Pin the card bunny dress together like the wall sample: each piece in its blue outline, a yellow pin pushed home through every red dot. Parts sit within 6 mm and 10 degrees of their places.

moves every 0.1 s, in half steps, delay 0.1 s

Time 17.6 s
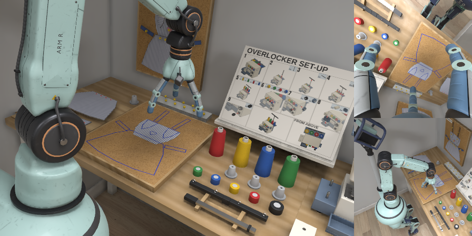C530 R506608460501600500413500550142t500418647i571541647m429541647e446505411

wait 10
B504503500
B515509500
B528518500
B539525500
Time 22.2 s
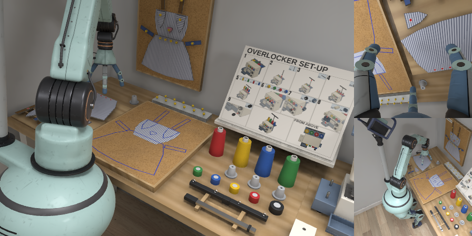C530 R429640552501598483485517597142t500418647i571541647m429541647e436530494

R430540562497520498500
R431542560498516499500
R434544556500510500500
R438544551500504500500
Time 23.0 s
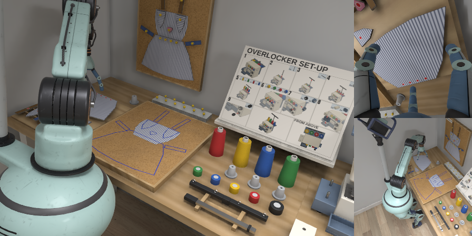C530 R404657573500598479499521598142t500418647i571541647m429541647e423556511

R500500500
hold
R500502500
R500510503500502500500
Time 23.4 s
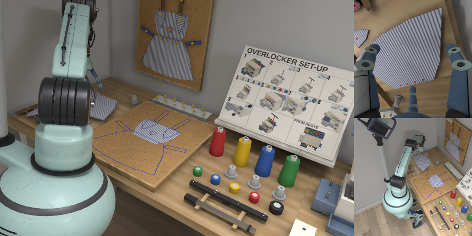C530 R404657574500598480499520598142t500418647i571541647m429541647e423556511

R500520503
R500524503
R499524504
R499522504
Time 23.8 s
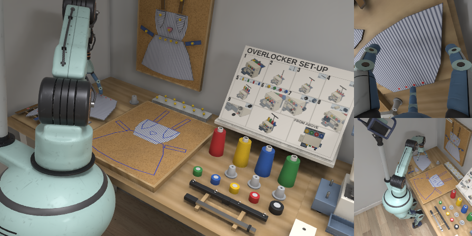C530 R404662574500598480500520598142t500418647i571541647m429541647e422559513

R503520502
R513512493
R523506483
R529500479
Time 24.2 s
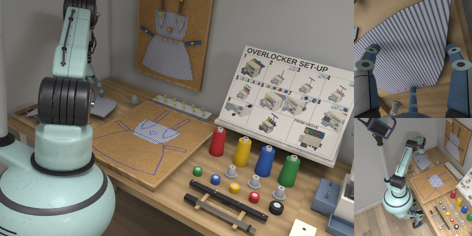C530 R406664573500598480500520598142t500418647i571541646m429541646e424558513

R533500477500502500500
R530500478
R525500481
R518498493503500492500
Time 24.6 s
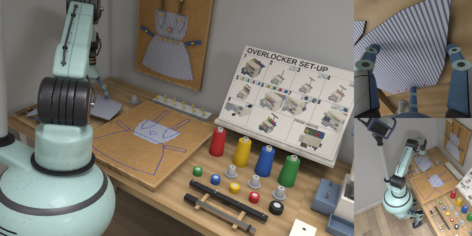C530 R412664569500598481501519598142t500418647i571541646m429542646e427553511

R512498504507500488500
R513502513508498496500m500499500
R520506513506498505500
R527506498505500506500
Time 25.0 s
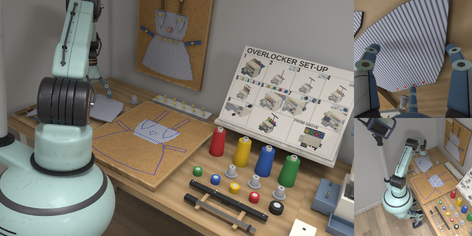C530 R416665571503599486501514599142t500418647i571541646m429541647e428552510

R527502478
R528500464
R531500460
R533500457
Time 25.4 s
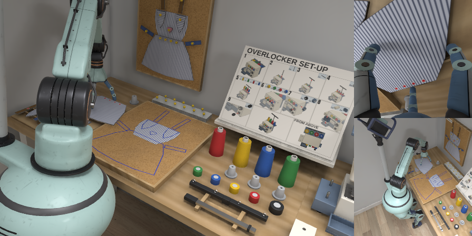C530 R422665564502599487500513599142t500418647i572542646m428541646e432546507

R536498457501500498500i499499501
R539498452
R542498449501500498500i498499501
R543500447
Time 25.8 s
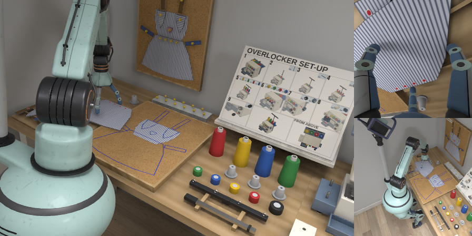C530 R431665554502599489501511599142t500418647i572542646m428541646e437539502

R543500447500500497500
R543498447501500498500i498498501
R543498447
R546498447499500502500i498498501
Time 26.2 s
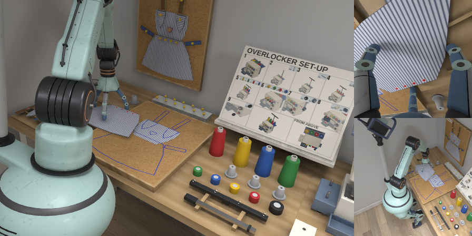C530 R440664543503599490501510599142t500418647i571541647m428541646e442533496

R545500449500500503500
R542500449500500503500
R540500445500500503500
R541498443500500503500i498499500m501500500
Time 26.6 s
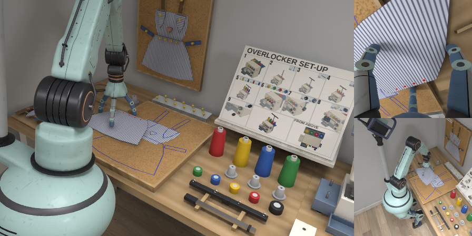C530 R450664531500600491500509600142t500418647i571541647m428541646e447528490

R540498442
R537500442499500502500
R534500443
R534500440m500500501
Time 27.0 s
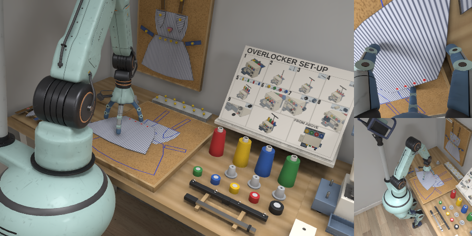C530 R458664519499600491500509600142t500418647i571541646m429541646e452524485

R534500440i498499501
R527502448
R522502459i497498502
R511502476
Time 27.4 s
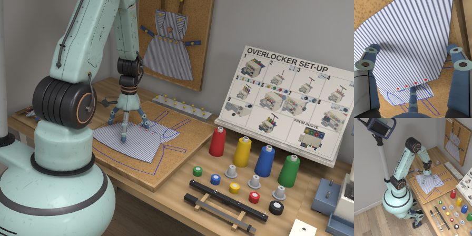C530 R464664508499600491500509600142t500418647i572542646m428542647e455522480

Rm501499500
hold
Ri496496502m501498500
R501502498
